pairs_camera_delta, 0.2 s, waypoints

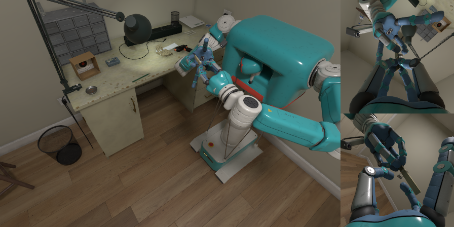R 103 -167 654, -30 67 -68, -95 -30 12, 22, tips 0 -18 111, 96 0 108, 0 17 111, -93 0 112. L 116 -160 623, -44 -72 54, -16 65 74, 4, tips 0 9 123, 5 0 123, 0 -8 123, -6 0 123. Camera 1540, 1 -64 -77

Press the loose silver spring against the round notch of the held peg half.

R: position x=+1 y=+1 z=+11 thumb thumb_x=+0 thumb_y=+0 thumb_z=+0 index index_x=+0 index_y=+0 index_z=+0 middle middle_x=+0 middle_y=+0 middle_z=+0 ring ring_x=-3 ring_y=+0 ring_z=-3 | L: position x=+0 y=+0 z=+0 grip=-4 thumb thumb_x=+2 thumb_y=-19 thumb_z=-12 index index_x=-17 index_y=+0 index_z=-11 middle middle_x=+5 middle_y=+25 middle_z=-18 ring ring_x=+10 ring_y=+3 ring_z=-5
